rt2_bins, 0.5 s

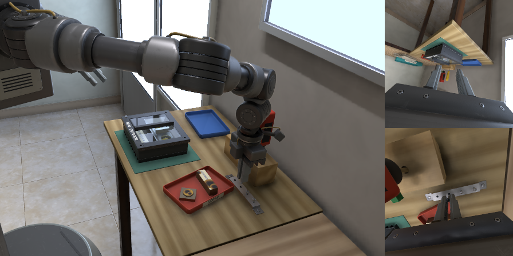R 462 -590 48, 0 0 -100, -35 -94 0, 8. L 381 27 149, 21 -80 -57, 97 26 0, 36. Base. Camera -219 -1026 658, 63 59 -50, 71 -70 6

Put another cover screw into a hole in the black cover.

0 129 136 199 128 128 128 244 128 128 128 128 128 128 171 128 128 128
